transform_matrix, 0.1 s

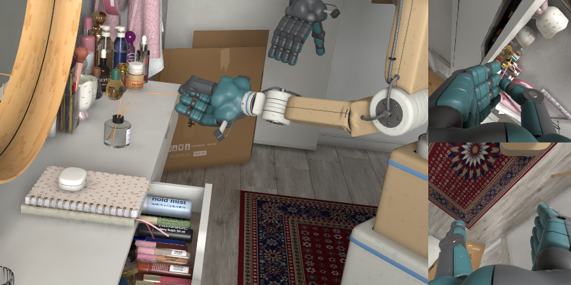R 661 -242 93, 0 0 -100, 0 100 0, 156, tips 0 -96 181, 43 93 184, 14 93 184, -14 93 184, -43 93 184. L 578 298 57, 96 23 -14, -6 69 72, 0, tips 0 12 180, 43 -8 183, 14 -8 183, -14 -8 183, -43 -8 183. Camera -623 1373 605, 66 -65 -39, -67 -74 11
right matrix: -1.000 0.000 -0.003 0.661 0.000 1.000 -0.002 -0.242 0.003 -0.002 -1.000 0.093; gripper: 0.156; thumb: 0.000 -0.096 0.181; index: 0.043 0.093 0.184; middle: 0.014 0.093 0.184; ring: -0.014 0.093 0.184; little: -0.043 0.093 0.184
left matrix: -0.262 -0.061 0.963 0.578 0.689 0.687 0.231 0.298 -0.676 0.724 -0.138 0.057; gripper: 0.000; thumb: 0.000 0.012 0.180; index: 0.043 -0.008 0.183; middle: 0.014 -0.008 0.183; ring: -0.014 -0.008 0.183; little: -0.043 -0.008 0.183

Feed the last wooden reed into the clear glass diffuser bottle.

right matrix: -1.000 0.000 -0.001 0.661 0.000 1.000 -0.002 -0.243 0.001 -0.002 -1.000 0.093
left matrix: -0.293 -0.053 0.954 0.577 0.656 0.715 0.242 0.300 -0.696 0.697 -0.175 0.068; thumb: 0.000 0.010 0.178; index: 0.043 -0.007 0.183; middle: 0.014 -0.006 0.183; ring: -0.014 -0.007 0.183; little: -0.043 -0.007 0.183
